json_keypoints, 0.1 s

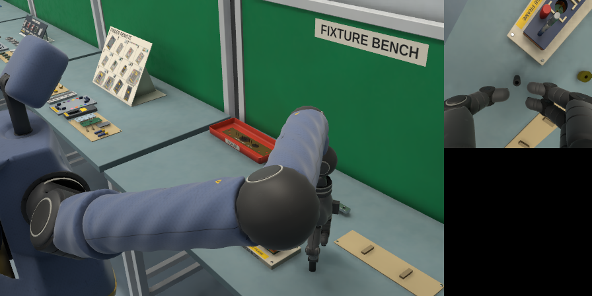R 622 -418 70, 0 0 -100, 74 67 0, 29, tips 0 -26 159, 15 25 161, -15 25 160. Base. Camera -37 -1177 927, 41 77 -49, 87 -50 -5
{"arm": {"points": [622.1, -418.2, 189.6, 604.3, -434.7, 69.6, 640.3, -402.2, 69.6], "thumb": [0.0, -26.3, 159.1], "index": [15.2, 24.8, 160.6], "middle": [-15.2, 24.6, 160.1]}, "base": [0.0, 0.0, 0.000]}

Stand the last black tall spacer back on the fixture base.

{"arm": {"points": [621.9, -419.0, 181.3, 604.2, -435.5, 61.3, 640.1, -403.0, 61.3], "index": [15.2, 24.9, 160.5], "middle": [-15.2, 23.8, 159.9]}}
